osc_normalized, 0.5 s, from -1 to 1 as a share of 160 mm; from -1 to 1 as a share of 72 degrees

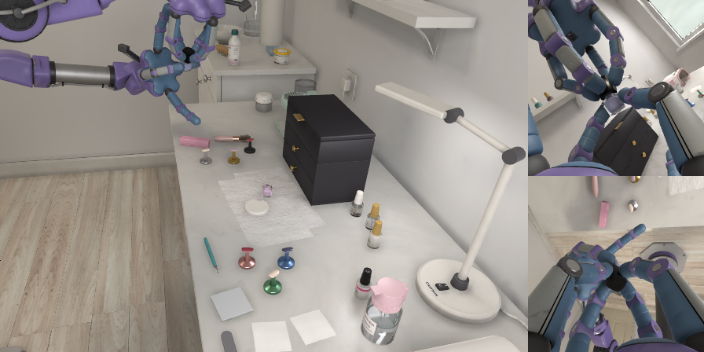R 754 -23 321, -7 29 -95, -93 -37 -5, 19, tips 0 -20 177, 20 0 178, -1 19 178, -19 0 178. L 751 -10 283, 25 -90 37, -96 -26 1, 18, tips 0 18 177, 140 0 161, 2 -20 178, -139 0 161. Camera 387 -989 608, 45 72 -53, 86 -50 6

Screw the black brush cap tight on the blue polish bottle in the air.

[0.099, 0.012, -0.090, 0.013, 0.167, -0.600, 0.95, 0.000, 0.000, 0.000, 0.000, 0.000, 0.000, 0.000, 0.000, 0.000, 0.000, 0.000, 0.000, 0.106, 0.019, -0.087, 0.050, -0.099, 0.187, 0.97, 0.000, 0.000, 0.000, 0.000, 0.000, 0.000, 0.000, 0.000, 0.000, 0.000, 0.000, 0.000]
